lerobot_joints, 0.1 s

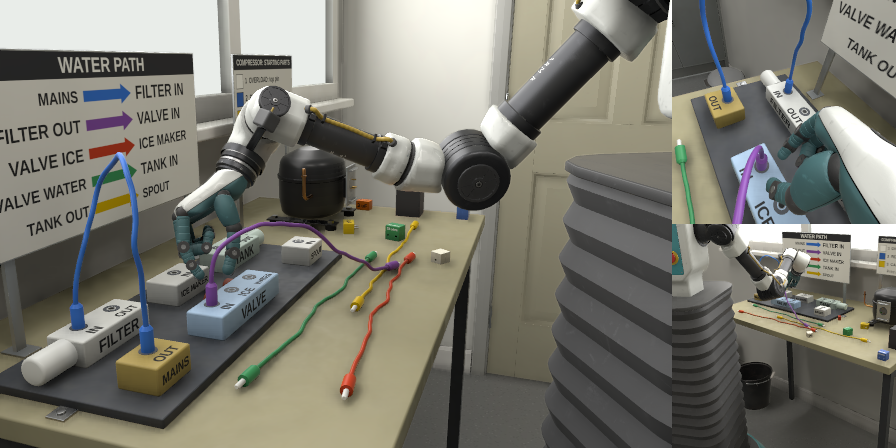R joints 29 18 82 47 -80 -1, 569 -242 86, -12 44 -89, 98 20 -3, 12, tips 15 27 124, 16 66 125, 6 43 74, -10 40 66, -22 39 59. Torso joints 419. Base. Camera 559 539 353, -19 -95 -26, -98 20 0
{"j1.pos": 29.2, "j2.pos": 18.2, "j3.pos": 82.5, "j4.pos": 47.2, "j5.pos": -80.1, "j6.pos": -1.1, "grip.pos": 13, "thumb_x.pos": 15.1, "thumb_y.pos": 27.4, "thumb_z.pos": 124.0, "index_x.pos": 15.7, "index_y.pos": 65.9, "index_z.pos": 125.4, "middle_x.pos": 5.8, "middle_y.pos": 43.2, "middle_z.pos": 73.9, "ring_x.pos": -9.9, "ring_y.pos": 40.3, "ring_z.pos": 66.1, "little_x.pos": -21.7, "little_y.pos": 39.2, "little_z.pos": 59.2, "t1.pos": 418.8, "forward.pos": 0.0, "left.pos": 0.0, "turn_left.pos": 0.0}

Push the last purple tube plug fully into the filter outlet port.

{"j1.pos": 27.1, "j2.pos": 21.1, "j3.pos": 87.5, "j4.pos": 41.0, "j5.pos": -83.8, "j6.pos": 2.9, "grip.pos": 13, "thumb_x.pos": 15.2, "thumb_y.pos": 27.2, "thumb_z.pos": 124.1, "index_x.pos": 15.5, "index_y.pos": 66.1, "index_z.pos": 125.4, "middle_x.pos": 5.7, "middle_y.pos": 43.1, "middle_z.pos": 73.1, "ring_x.pos": -9.9, "ring_y.pos": 40.4, "ring_z.pos": 65.4, "little_x.pos": -21.5, "little_y.pos": 39.3, "little_z.pos": 58.4, "t1.pos": 418.9, "forward.pos": 0.1, "left.pos": -0.1, "turn_left.pos": 0.0}
